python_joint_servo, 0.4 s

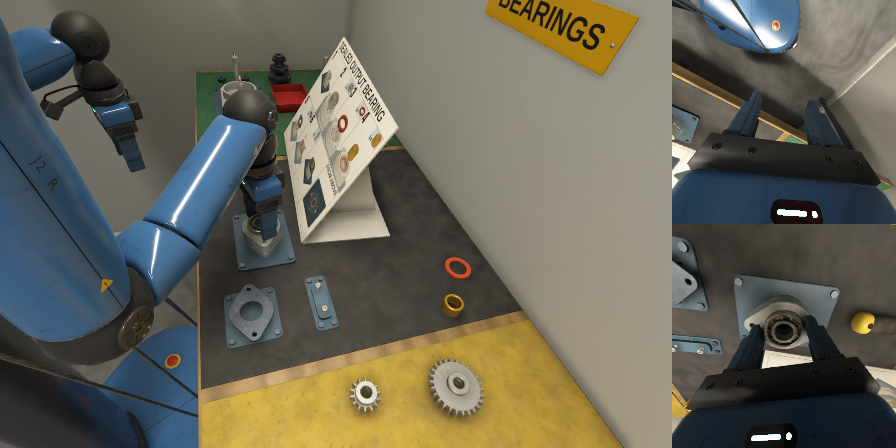R joints -31 -7 114 0 -106 38, 342 -57 54, 0 0 -100, 12 99 0, 59. L joints 0 -38 142 0 -105 0, 205 216 99, 0 0 -100, 0 100 0, 60. Torso joints 804. Base. Camera 119 -483 537, 50 49 -71, 76 -64 9
right.servo_j([-0.544, -0.125, 1.983, 0.000, -1.858, 0.663])
right.gripper.move(0.059)
left.servo_j([0.001, -0.656, 2.482, 0.000, -1.827, 0.000])
left.gripper.move(0.060)
torso.move(0.804)
base.move(0.000, 0.000, 0.000)

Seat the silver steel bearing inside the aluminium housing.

right.servo_j([-0.545, -0.122, 2.008, 0.000, -1.885, 0.665])
